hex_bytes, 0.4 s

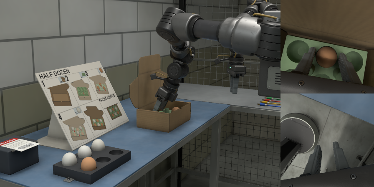R 427 328 1649, -3 100 0, -7 0 100, 25. L 77 404 1577, -39 89 22, 50 0 86, 50. Base. Camera 1308, 0 20 98, 100 0 0

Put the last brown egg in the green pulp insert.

800800800800800800C6193A7E350E8048037F38C6800800800
